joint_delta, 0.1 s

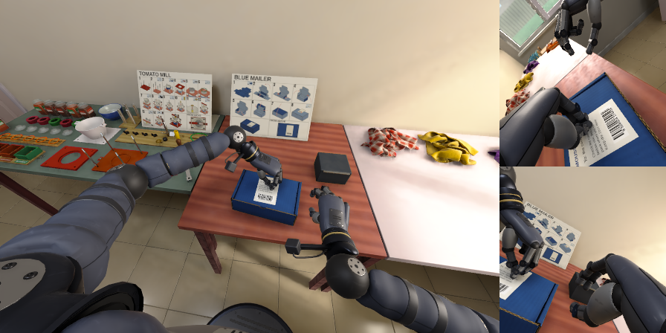R joints 33 42 -76 136 -32 -79 88, 462 -80 147, 62 18 -76, 78 -3 63, 28, tips 15 25 125, 24 68 125, 6 68 125, -10 40 66, -21 39 60. L joints 57 34 -64 84 98 -64 -54, 534 61 88, 0 -14 -99, 0 99 -14, 0, tips 14 -48 121, 21 -51 125, 6 -49 124, -10 -43 56, -22 -41 52. Torso joints 704. Base. Camera 127 22 616, 66 19 -73, 28 -96 0

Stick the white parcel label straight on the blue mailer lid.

R516587531522580575533501t500499500i501500500m500500500r500500500l500500500 L498499500495500500496500t504478488i498516492m499512493r500499499l500500499
